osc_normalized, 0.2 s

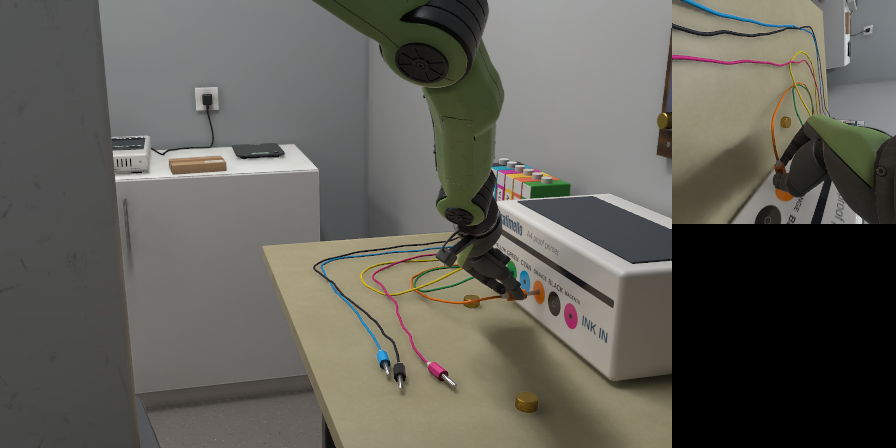R 168 -711 59, -25 -65 -72, 96 -8 -27, 4, tips 15 33 124, 16 60 125, 7 44 65, -10 42 58. Base. Camera -643 -54 461, 87 -40 -28, -42 -91 -1

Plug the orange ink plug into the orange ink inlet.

[-0.004, -0.011, 0.004, 0.004, -0.014, 0.000, 1.00, 0.003, 0.048, -0.014, 0.011, -0.048, -0.018, 0.000, 0.000, 0.000, 0.000, 0.003, 0.000, 0.000, 0.000, 0.000]
